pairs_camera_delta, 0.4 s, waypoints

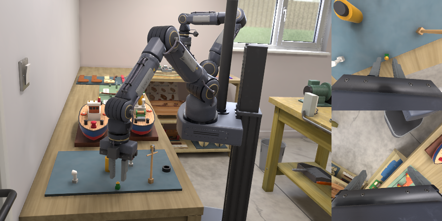R 102 -331 1987, -6 96 28, -57 19 -80, 110. L -154 210 1045, -6 96 28, 94 14 -29, 29. Base. Camera 563, 6 -96 -28

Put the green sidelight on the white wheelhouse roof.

R: position x=+0 y=+0 z=+0 | L: position x=-2 y=+31 z=+10 rotation rx=+0.1 ry=-1.0 rz=-0.3 | base forward=+0 left=+0 turn_left=+0.0
